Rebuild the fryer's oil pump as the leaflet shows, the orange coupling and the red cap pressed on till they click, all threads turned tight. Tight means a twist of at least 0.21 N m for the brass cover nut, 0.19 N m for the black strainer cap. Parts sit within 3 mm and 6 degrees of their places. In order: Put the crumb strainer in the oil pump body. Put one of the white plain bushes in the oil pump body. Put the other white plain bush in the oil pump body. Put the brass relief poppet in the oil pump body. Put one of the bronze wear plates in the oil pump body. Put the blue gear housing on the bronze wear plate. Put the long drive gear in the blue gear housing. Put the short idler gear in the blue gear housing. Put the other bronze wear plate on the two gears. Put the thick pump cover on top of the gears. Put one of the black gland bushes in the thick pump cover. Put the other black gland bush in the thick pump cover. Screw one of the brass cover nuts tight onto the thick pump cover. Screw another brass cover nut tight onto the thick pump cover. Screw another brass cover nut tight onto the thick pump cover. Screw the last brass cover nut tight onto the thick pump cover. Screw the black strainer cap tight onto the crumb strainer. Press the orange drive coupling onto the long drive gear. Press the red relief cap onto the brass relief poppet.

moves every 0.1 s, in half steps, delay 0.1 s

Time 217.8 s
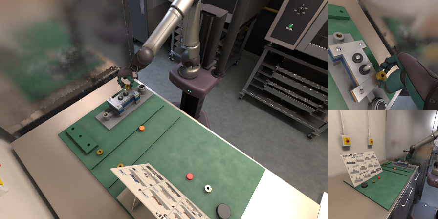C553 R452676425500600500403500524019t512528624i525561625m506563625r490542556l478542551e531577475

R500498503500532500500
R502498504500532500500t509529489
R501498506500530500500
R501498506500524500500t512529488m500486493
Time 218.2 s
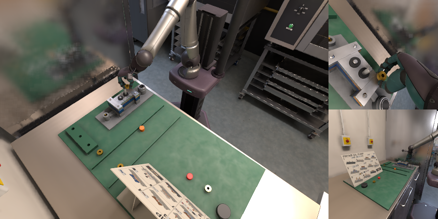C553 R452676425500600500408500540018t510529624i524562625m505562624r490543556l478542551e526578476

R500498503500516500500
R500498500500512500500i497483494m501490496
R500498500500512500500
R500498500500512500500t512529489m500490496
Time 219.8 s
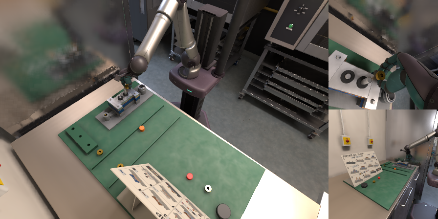C553 R452676425500600501433499574018t512528624i524562626m506560624r490543556l478542551e513581472

Rt515530488
R497498498500506500500
hold
hold
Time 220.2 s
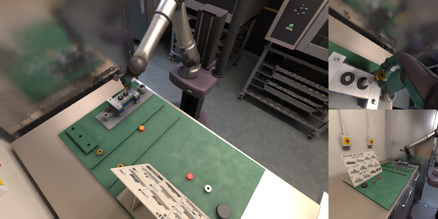C553 R452676425500600501436499577018t512528624i524562626m506560624r490543556l478542551e511582472

hold
R498498499497502500500t516534485i497479492m499489495
R498498499497510500500t516537482i496478490m499488494
R497498500499518502500t516538482i496477490m499487494
R497498500500524500500m499488494
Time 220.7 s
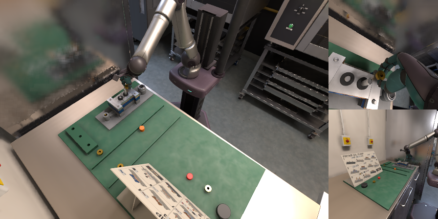C553 R453676425500600500439500579018t513528624i523563626m506559624r490543556l478542551e511582472

R497498500500528500500
R494498498500530500500i493477489m500490495
R492498497499532502500t515538481i491476488m500494497
R492498497497532500500
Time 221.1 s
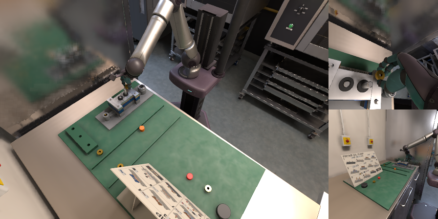C553 R453676425500600501452499588015t513529624i529561625m505556622r490543556l478542551e508583470

R492498497497532500500
R491498498499532502500t517537482i489475488
R491498498499532502500e472516491
R493498500500532500500
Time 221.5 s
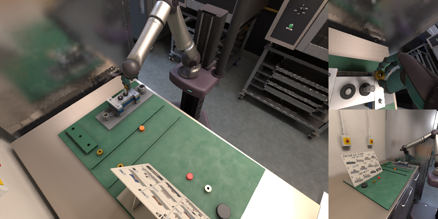C553 R453676425500600501468499595015t511530623i525563626m504557623r490543556l478542551e504585468

R494498501500532500500i495474488m501494498
R490498500499526502500i498475489
R490498500499520502500
R496500502500498500500t507534485i503479492m500491495
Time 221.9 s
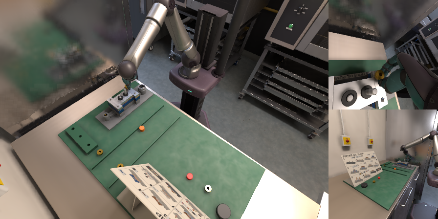C553 R454676425500600501481499598012t513531623i516563625m505554622r490543556l478542551e501587466

hold
hold
Rt510529486i498475491m500494498
hold
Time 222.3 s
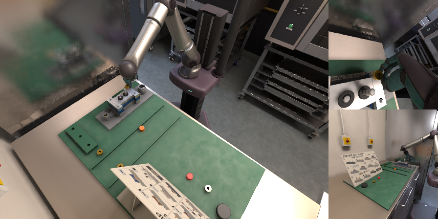C553 R455676426501600502479498598000t508541620i522559625m506551620r490543556l478542551e502586467

hold
R489498494t511527487i499478491m499491496
Rt510519492i500483493m499497499r500500501l500500501
R490496493t509499500i501500498m500511503r500499504l501498505
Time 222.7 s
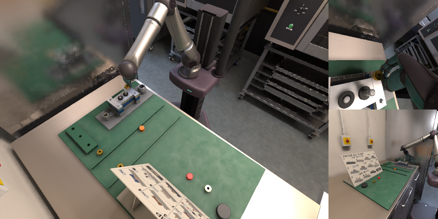C553 R455676427501600502479498598000t508540621i523559626m506550621r490543556l478542551e502586467

Rt507483503i501513499m501519504r500498508
R489496494t508479504i502515500m501519504r500499505l501498507
R491494496497496500500t510479504i502514500m500514502
R496498499497488500500t508486501i500506500r500500502
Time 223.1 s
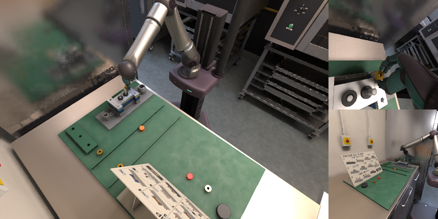C553 R453675425501600501478499598036t515521624i524573625m507570625r490541563l479539558e502586467

R496498499497478500500t501497500i499500500
R494500498499470502500t498503500i500498500r500500502
R492502497499466502500i500498500r500500502
R491502496499466502500
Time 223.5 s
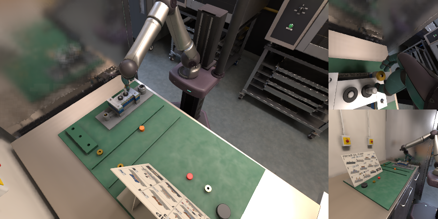C553 R452675425500600500465500594040t515519625i524574625m506574625r490541565l479539559e504585468

R492502494497464500500r500499501e515492517
R495502496497460500500e520490520
R498500499497456500500
R500500500499452502500
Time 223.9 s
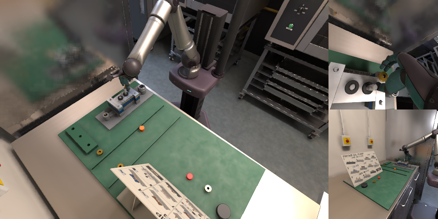C553 R451676424500600499445501584038t515520625i524573625m506574625r490540566l479539559e508583470

R502500501500452500500
R502498501500450500500
R500498503500450500500
R500498503500450500500
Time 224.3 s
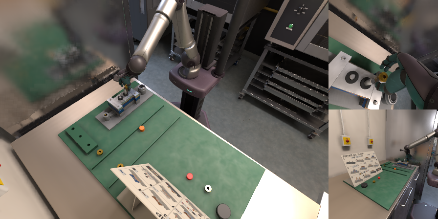C553 R451676424501600499425501566038t515520625i524573625m506574625r490540566l479539559e515581473

R502500501499450502500e547486518
R502500501499452502500
R502498501499454502500
R500498503500466500500
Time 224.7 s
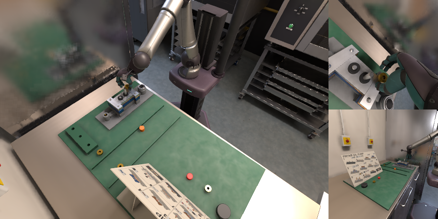C553 R451676423501600499410501543038t515520625i524573625m506574625r490540566l479539559e522578476

hold
hold
hold
R502500501
